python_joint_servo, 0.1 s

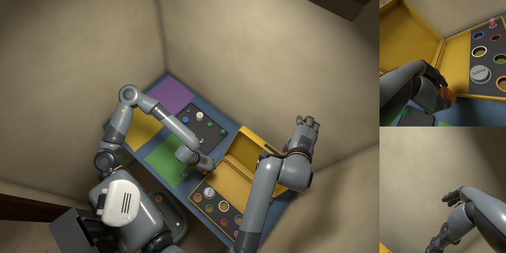R joints -30 145 61 80 121 -44 17, 648 -205 565, 44 16 -88, 83 29 47, 96, tips 17 -13 122, 29 106 123, 6 107 125, -18 107 121. L joints 100 58 -93 120 -106 44 -131, 430 -38 118, 0 0 -100, -71 70 0, 24, tips 16 -26 124, 25 -66 125, 6 -67 125, -13 -42 57. Torso joints 581. Camera 189 -209 1261, 27 33 -91, 77 -63 0
right.servo_j([-0.528, 2.531, 1.059, 1.388, 2.119, -0.772, 0.294])
right.gripper.move(0.096)
right.move_thumb(0.017, -0.013, 0.122)
right.move_index(0.029, 0.106, 0.123)
right.move_middle(0.006, 0.107, 0.125)
right.move_ring(-0.018, 0.107, 0.121)
left.servo_j([1.750, 1.014, -1.622, 2.089, -1.858, 0.772, -2.289])
left.gripper.move(0.024)
left.move_thumb(0.016, -0.026, 0.124)
left.move_index(0.025, -0.066, 0.125)
left.move_middle(0.006, -0.067, 0.125)
left.move_ring(-0.013, -0.042, 0.057)
torso.move(0.581)

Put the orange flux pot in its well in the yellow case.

right.servo_j([-0.529, 2.534, 1.062, 1.381, 2.122, -0.776, 0.291])
right.move_index(0.029, 0.106, 0.124)
left.servo_j([1.772, 0.972, -1.624, 2.116, -1.804, 0.726, -2.382])
left.gripper.move(0.009)
left.move_thumb(0.018, -0.043, 0.120)
left.move_index(0.024, -0.057, 0.122)
left.move_middle(0.006, -0.059, 0.122)
left.move_ring(-0.013, -0.041, 0.057)
torso.move(0.580)
